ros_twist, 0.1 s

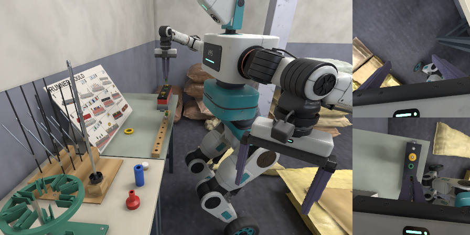R 284 -377 166, 0 0 -100, -96 27 0, 8. L 179 520 116, 0 0 -100, 71 -71 0, 128. Base. Camera 450 772 450, -18 -88 -44, -98 19 1

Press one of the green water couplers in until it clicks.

right_twist: {linear: {x: -0.006, y: -0.061, z: -0.123}, angular: {x: 0.00, y: 0.00, z: 0.00}}
right_gripper: {position: 0.000}
left_twist: {linear: {x: 0.000, y: 0.000, z: 0.000}, angular: {x: 0.00, y: 0.00, z: 0.00}}
left_gripper: {position: 0.128}
cmd_vel: {linear: {x: 0.000, y: 0.000}, angular: {z: 0.00}}
